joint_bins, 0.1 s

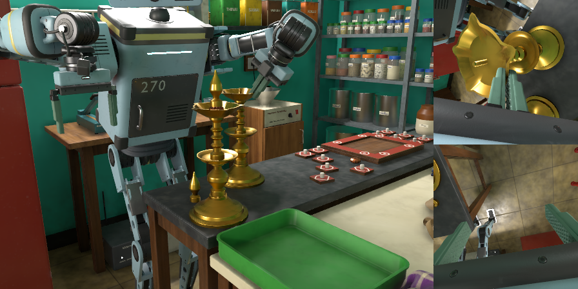R joints -45 115 71 99 101 -92 33, 477 -398 265, 0 0 -100, 0 -100 0, 110. L joints 121 22 -99 70 -45 104 -21, 472 103 287, -57 -18 -80, 76 24 -60, 4. Torso joints 457. Base. Camera 1362 -653 449, -79 55 -26, 57 82 -2

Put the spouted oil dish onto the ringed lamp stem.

128 128 128 128 128 128 128 255 128 128 128 129 127 128 128 58 128 128 128 128
